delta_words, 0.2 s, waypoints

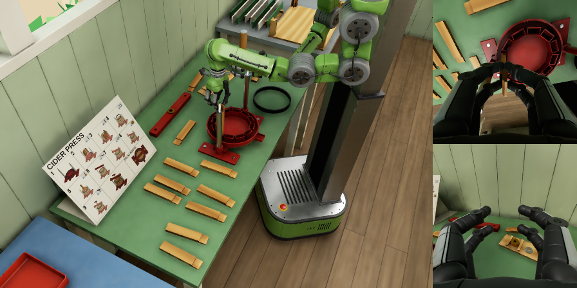R 88 1031 1463, -98 1 18, 18 -1 98, 42, tips 18 -29 146, 18 29 146, -18 29 146, -18 -29 146. L 8 1001 1151, 0 100 -2, 67 1 74, 0, tips 18 5 146, 18 -8 146, -18 -10 147, -18 10 147. Base. Camera 1228, 0 73 68, 100 0 0

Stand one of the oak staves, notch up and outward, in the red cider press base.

R right 0 tipaway 0 close 1t500501500i500500500m500500500r500501500 L down 8 away 1 tipleft 1t500497499i500504498m500505498r500493497 B500499500
